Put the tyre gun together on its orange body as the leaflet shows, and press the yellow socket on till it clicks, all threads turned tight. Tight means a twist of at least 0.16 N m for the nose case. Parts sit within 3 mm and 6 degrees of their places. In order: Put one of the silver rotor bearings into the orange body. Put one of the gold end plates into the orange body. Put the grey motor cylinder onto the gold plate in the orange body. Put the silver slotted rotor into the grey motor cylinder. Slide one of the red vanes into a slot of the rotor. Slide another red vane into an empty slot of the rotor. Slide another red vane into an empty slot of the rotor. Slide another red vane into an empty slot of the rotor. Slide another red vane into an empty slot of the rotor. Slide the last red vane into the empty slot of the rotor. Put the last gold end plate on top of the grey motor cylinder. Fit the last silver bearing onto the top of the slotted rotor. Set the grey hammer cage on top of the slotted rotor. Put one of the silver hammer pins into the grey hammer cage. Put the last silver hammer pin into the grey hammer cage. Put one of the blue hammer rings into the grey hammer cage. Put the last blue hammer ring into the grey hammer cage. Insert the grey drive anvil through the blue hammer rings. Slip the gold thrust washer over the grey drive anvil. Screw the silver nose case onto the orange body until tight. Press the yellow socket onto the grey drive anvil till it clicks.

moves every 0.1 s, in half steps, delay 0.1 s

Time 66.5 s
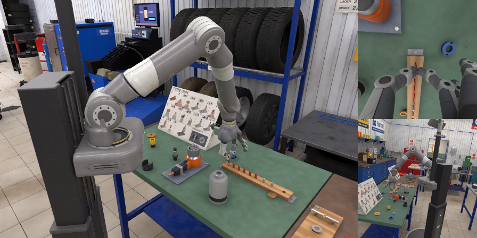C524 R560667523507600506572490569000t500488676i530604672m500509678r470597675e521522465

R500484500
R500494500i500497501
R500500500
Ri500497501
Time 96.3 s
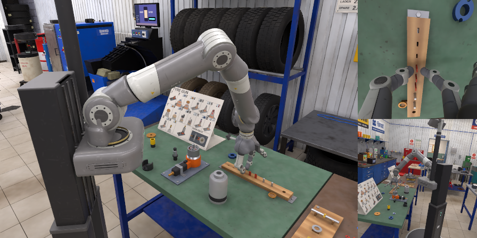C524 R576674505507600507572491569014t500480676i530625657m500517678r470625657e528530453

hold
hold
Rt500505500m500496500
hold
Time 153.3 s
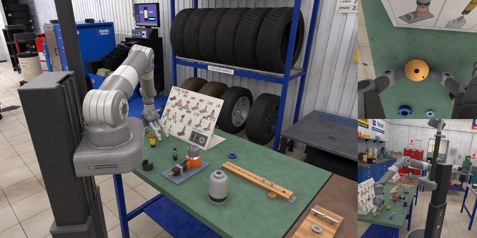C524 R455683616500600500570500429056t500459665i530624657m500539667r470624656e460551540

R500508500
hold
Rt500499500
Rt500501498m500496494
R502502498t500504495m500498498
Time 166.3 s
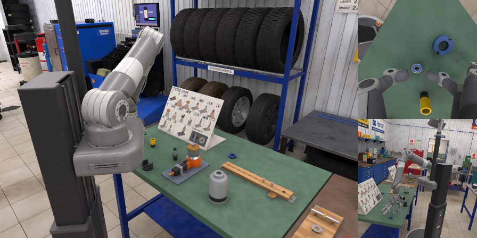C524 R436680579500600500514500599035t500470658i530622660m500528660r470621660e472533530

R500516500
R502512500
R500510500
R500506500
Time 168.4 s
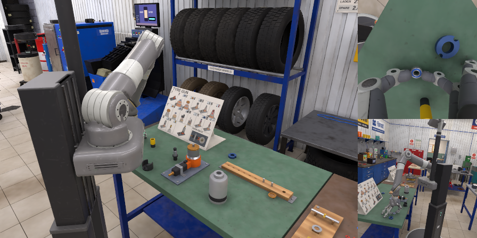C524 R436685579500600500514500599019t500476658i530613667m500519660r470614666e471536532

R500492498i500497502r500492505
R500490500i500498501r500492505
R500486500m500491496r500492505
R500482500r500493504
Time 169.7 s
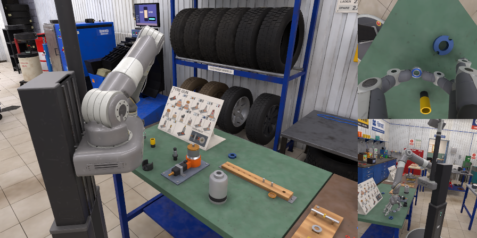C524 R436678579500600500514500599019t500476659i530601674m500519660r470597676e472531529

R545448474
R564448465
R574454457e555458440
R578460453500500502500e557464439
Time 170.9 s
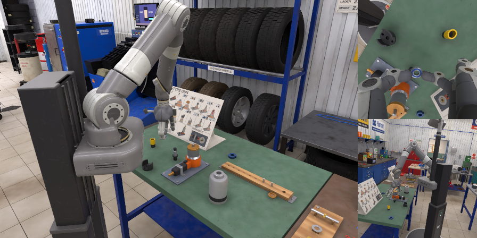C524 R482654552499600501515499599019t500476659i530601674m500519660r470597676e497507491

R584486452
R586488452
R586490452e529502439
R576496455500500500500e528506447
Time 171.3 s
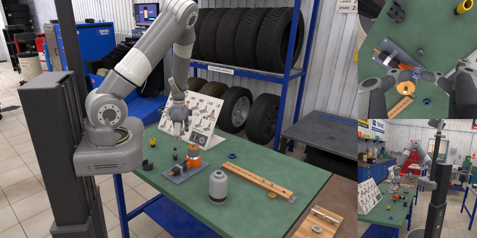C524 R502650541498600501515500599019t500476659i530601674m500519660r470597676e503504478

R562500463
R541506478
R523510487
R510506494
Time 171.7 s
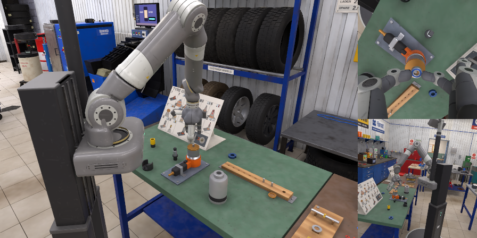C524 R515650532498600501515499599019t500476659i530601674m500519660r470597676e508506469

hold
hold
hold
R502502498
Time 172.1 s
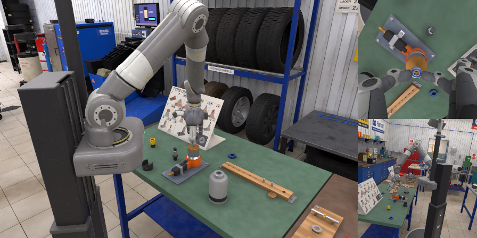C524 R517651532498600501515500599019t500476659i530601674m500519660r470597676e508506469

R502506498502500500500
R500508500
R500508500
R500508500
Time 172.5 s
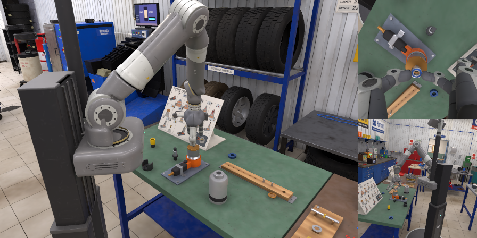C524 R517652532498600501515499599019t500476659i530601674m500519660r470597676e509507469

R500508500
R500508500
R500506500
hold
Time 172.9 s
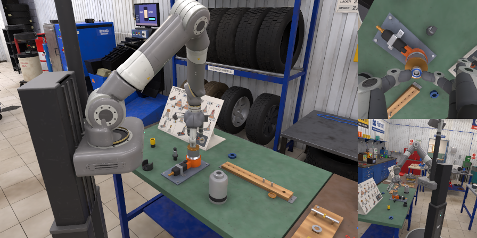C524 R517654532498600501515499599019t500476659i530601674m500519660r470597676e509508470

hold
hold
R500506500
R500510500
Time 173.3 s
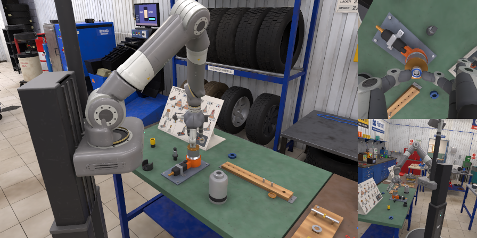C524 R517655532498600501515499599019t500476659i530601674m500519660r470597676e510508470

R500510500
R500506500t500504498i500505497m500493497
Rt500501499i500502499m500498499
Rt500499500i500501500m500501500
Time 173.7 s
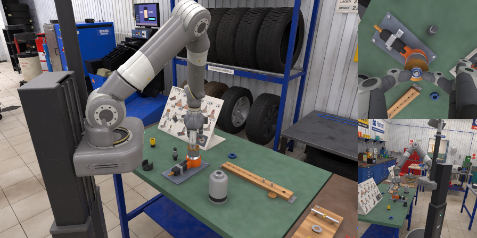C524 R517657532498600501515499599019t500476659i530602674m500519660r470597676e510509471

Rt500498500i500499500m500502500
Rt500496500m500504500
Rt500494500i500509494m500508500r500510494
Rt500496500i500516490r500516490
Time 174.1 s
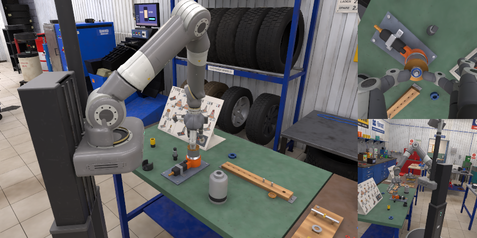C524 R517656532498600501515499599024t500473659i530601674m500521660r470598675e510509471

Ri500516489r500516490
Ri500513490r500516489
Ri500509492r500512491
Ri500506495r500508493
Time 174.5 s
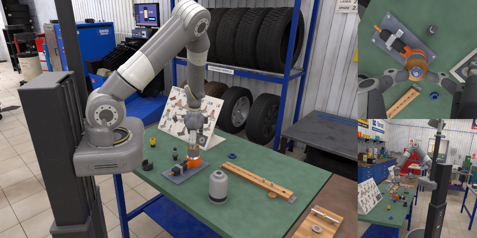C524 R517656532498600501515499599033t500470658i530620661m500527660r470618663e510509471

R500494498t500501500i500504497r500504496
R500488498
R500480500r500502499
R500476500i500501499
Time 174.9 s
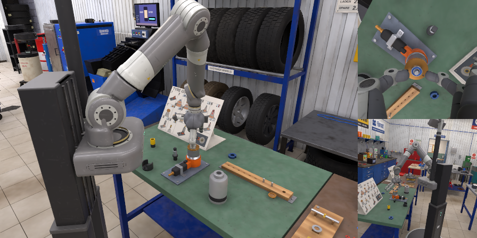C524 R517655532498600502515499599033t500471658i530624658m500527660r470624657e510508470

R500476500
R498482500
R500490498
hold
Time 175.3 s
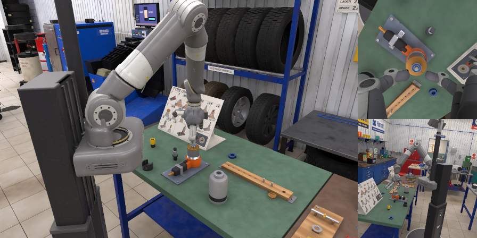C524 R517650532498600502515499599032t500471658i530623658m500527660r470625657e508505468

R500500500
hold
Rt500499500
Rt500493507m500507506
Rt500476517m500527517
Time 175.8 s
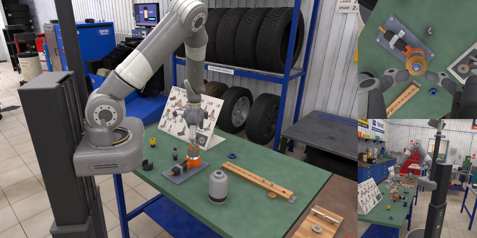C524 R517650532498600501515499599033t500471659i530623658m500527661r470625657e508505468

Rt500455519m500549518
Rt500447510m500552509
Rt500464503
Rt500482499m500516498
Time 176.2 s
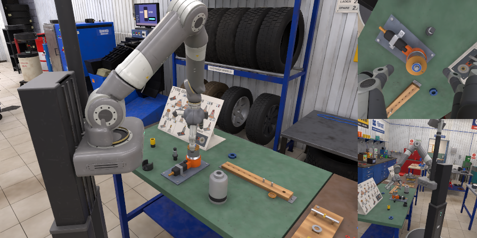C524 R517650532498600501515499599135t500422679i530623658m500581680r470625657e508505468

Rt500490498
hold
R498498500t500501498m500496500
R494494500500498500500t500511499m500488500
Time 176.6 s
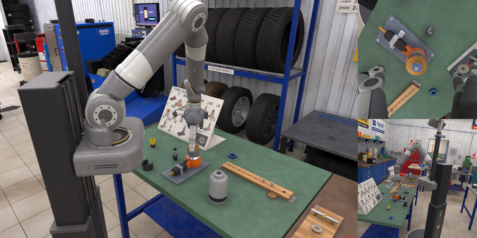C524 R517650532498600501515499599152t500408677i530623658m500590678r470625657e508505468

R488490499500494500500m500489500
R474490497500490500500t500509499m500490499
R460494496500488500500t500508499m500490499
R452500498500486500500t500507500m500489500
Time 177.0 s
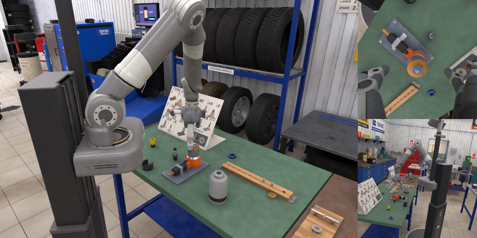C524 R513648531498600501509499600131t500421676i530623658m500575678r470625657e506504467

R448502498500484500500t500507500m500488500
R448504496500482500500t500507500m500488500
R448506496500480500500t500507500m500488500
R448508498500478500500t500508499m500488500
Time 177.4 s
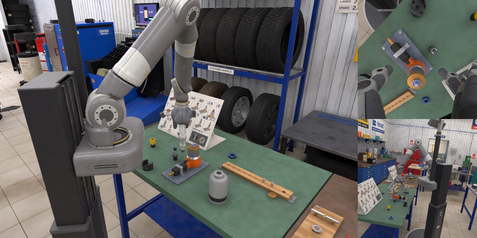C524 R501649531499600501496499600108t500429676i530623658m500561678r470625657e502501470

R446510498500478500500t500508499m500488500
R448510498500480500500t500509500m500489500
R448512496500480500500t500509500m500495500e493502518
R448514496500478500500t500510500m500497500
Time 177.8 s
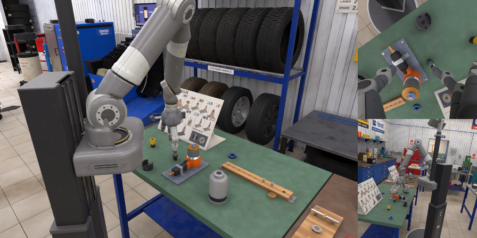C524 R489651530499600501479499598085t500438676i530623658m500547678r470625657e499500474

R450514496500478500500t500510500m500498500
R450516498500478500500t500510500
R448518498500478500500t500501500i500501499m500497500
R450518496500478500500t500503500i500499500m500492499r500497502
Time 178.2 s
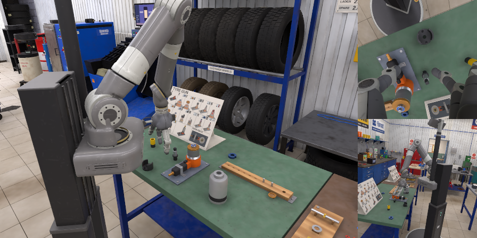C524 R478655529499600501462499593072t500449676i530623658m500545678r470625657e497501480

R452520496502478500500t500501500i500502498m500499500r500500499
R452522496502480500500t500505500i500502498m500497500r500499501
R454526498500482500500t500504500i500505496m500504501r500502498
R458530496500482500500i500505496
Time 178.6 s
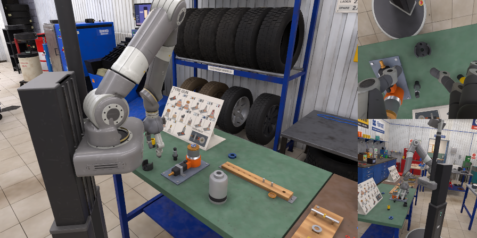C524 R467660529499600501448498585066t500451676i530621660m500541678r470624658e493502488

R460534496500482500500i500503497m500503500
R470532497500486500500
R480530499502488500500i500502498
R492524500502492500500
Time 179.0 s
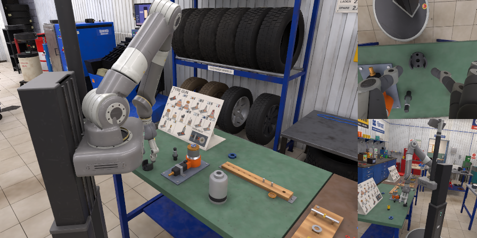C524 R459667528499600501438498578067t500453676i530622660m500544678r470624657e489507499

R496516500500496500500
R500506500
hold
hold
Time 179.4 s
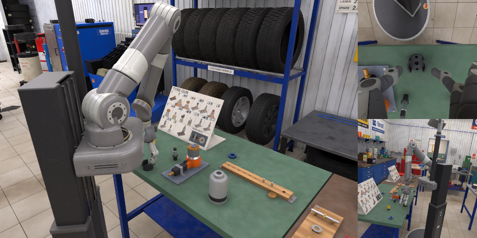C524 R459670528499600501436498576067t500453676i530623659m500544678r470624657e488510503

R500510498e508510506
R500520498
R500524500
R498522502
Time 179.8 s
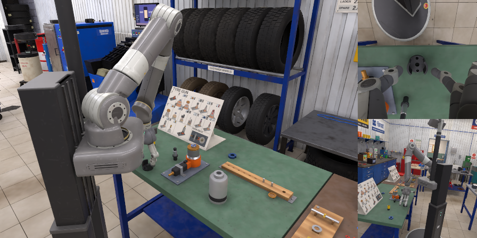C524 R459673528499600501436498576067t500453676i530623659m500544678r470624657e490512505

R500518500
R502514500
R502510500
R500508500
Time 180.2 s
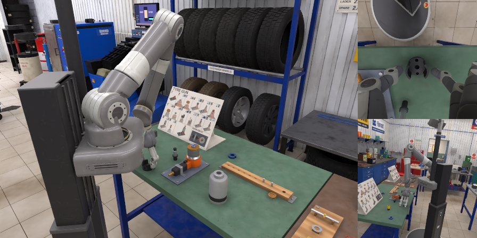C524 R459677528499600501436498576067t500453676i530623659m500544678r470624657e491516508

hold
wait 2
Rt500505500i500502498m500495500
hold
Rt500505500m500495500
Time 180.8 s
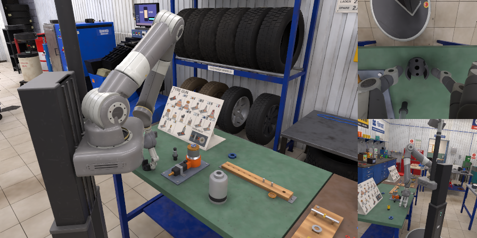C524 R459678528499600501436498576066t500454676i530623659m500543678r470624657e491517508

Rt500505500m500495500
Rt500505500m500495500
Rt500505500m500495500
Rt500501500m500499500
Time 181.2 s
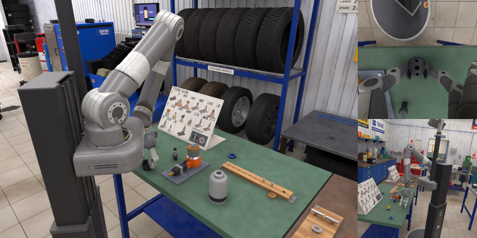C524 R459678528499600501436498576054t500460676i530622659m500537678r470624657e491517508

Rt500505499i500501499m500493498r500499501
Rt500509498i500498502m500486497r500496503
Rt500512497i500494505m500481495r500493506
Ri500492507r500492506
Rt500513497i500492506m500481495r500492506
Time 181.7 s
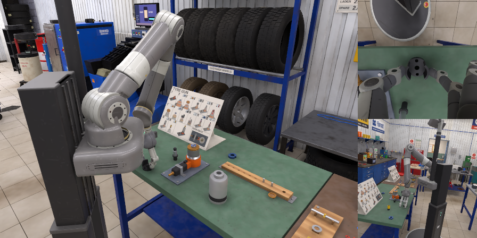C524 R459678528499600501436498576050t500461676i530617663m500535678r470619661e491517508

R500496500i500493505r500492506
R500490500i500494504r500492505
R500484498i500494504r500492505
R500480498r500492505
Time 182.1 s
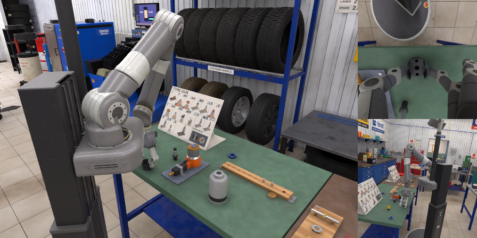C524 R459677528499600501436498576050t500462676i530609670m500535678r470609668e491516508

R500476500
R500478500i500498501r500494504
R500484500r500493504
Rr500493504
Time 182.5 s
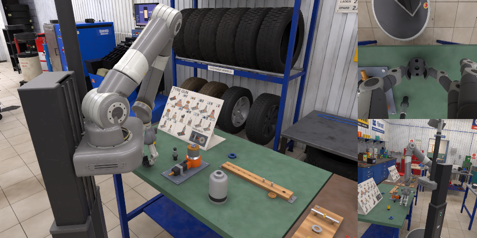C524 R459672528499600501436498576050t500462676i530605672m500535678r470602673e489512505

Ri500498501r500494503
hold
Ri500497501
R502490500500504500500
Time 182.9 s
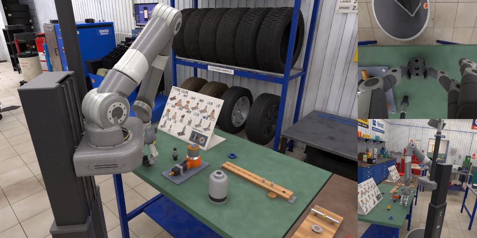C524 R459672528499600501436498576050t500462676i530603673m500535678r470595676e489511504

R504474500500512500500i500497501
R516458499500524500500i500496502
R534444500500538500500i500495502
R556438503500552500500
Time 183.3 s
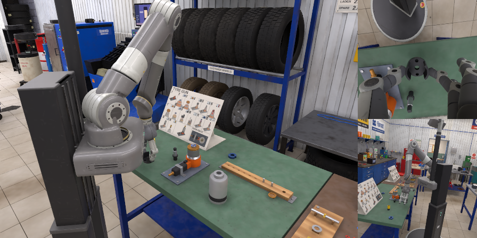C524 R461665528499600501447498585050t500462676i530598675m500535678r470595676e489507499

R574440503500562500500
R584446504500570502500
R588452504500574502500
R592458506500574500500
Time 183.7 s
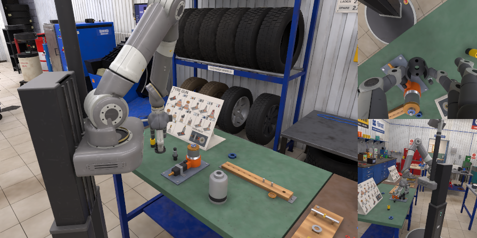C524 R478652529500600502495498600050t500462676i530595676m500535678r470595676e492498482

R594464506500574500500
R596470506500574500500
R598474504500570500500
R592482504500560498500e517506483
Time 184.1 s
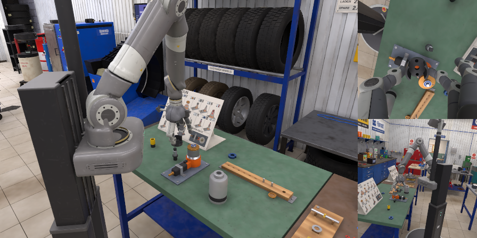C524 R499644530501600502550498586050t500462676i530595676m500535678r470595676e493495472

R580490504500550498500e518512491
R562498503500536500500
R538504502500520500500
R518506501500510498500
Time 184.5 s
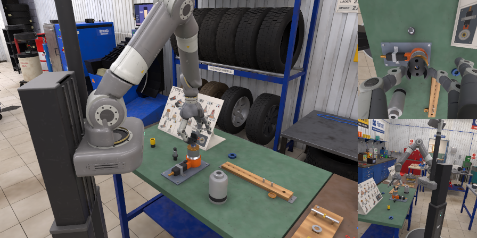C524 R515643531501600501577499564050t500462676i530595676m500535678r470595676e498497469

hold
hold
R500498500
hold
R500500500
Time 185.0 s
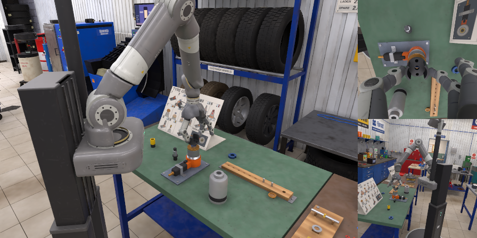C524 R517644531502600501578498562050t500462676i530595676m500535678r470595676e498498470

R498504502
R498506502
R500506500
R500508500
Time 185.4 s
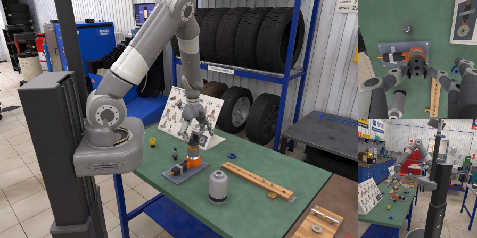C524 R517645531502600501578498562050t500462676i530595676m500535678r470595676e499499471

R500508500
R500506500
hold
hold
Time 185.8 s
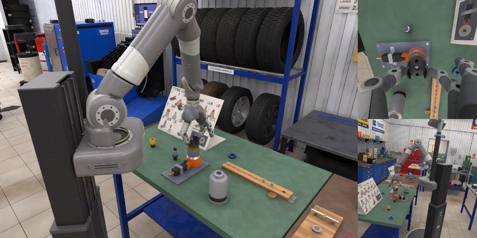C524 R517647531502600501578498562050t500462676i530595676m500535678r470595676e500500472

hold
R500500498
R500504498t500509498m500486497
Rt500503499m500495499
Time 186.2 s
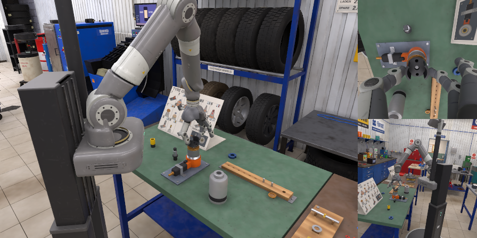C524 R517647531502600501578498562050t500462676i530595676m500535678r470595676e500500472

R500500500t500499500m500501500
Rt500498500m500502500
Rt500497500m500503500
Rt500496500m500504500
Rt500494500i500514493m500506500r500514492
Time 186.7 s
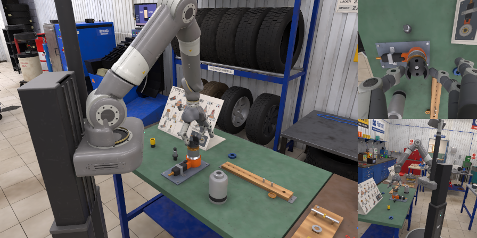C524 R517648531502600501578498562056t500459676i530595676m500538678r470595676e500500472

Rt500496500i500520489r500520489
Ri500519488r500520488
Ri500514489r500516489
Ri500511491r500510492
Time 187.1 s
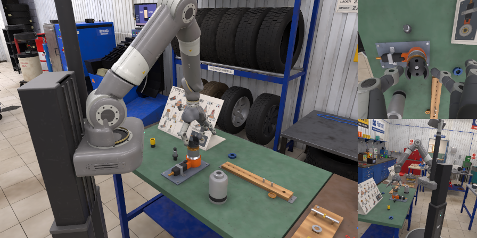C524 R517648531502600501578498562065t500455676i530615665m500543678r470615665e500500472

R500492500r500507494
R500484500
R500478498i500502499
R500472498
